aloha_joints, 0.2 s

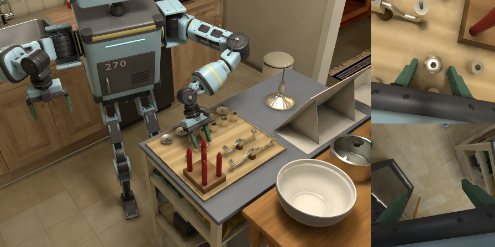R joints 134 72 -95 121 -74 101 -130, 379 -346 290, 0 0 -100, 0 100 0, 110. L joints 106 39 -113 114 46 -73 -76, 496 194 42, 45 12 -88, 26 -97 0, 60. Torso joints 461. Base. Camera 1551 -259 1077, -73 26 -63, 37 93 -4
[1.842, 0.679, -1.974, 1.996, 0.809, -1.270, -1.328, 0.54, 2.333, 1.256, -1.657, 2.115, -1.294, 1.767, -2.260, 1.00, 0.461, 0.000, 0.000, 0.000]

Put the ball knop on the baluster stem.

[1.815, 0.670, -1.981, 1.953, 0.786, -1.239, -1.335, 0.54, 2.333, 1.256, -1.657, 2.116, -1.294, 1.767, -2.260, 1.00, 0.461, 0.000, 0.000, 0.000]
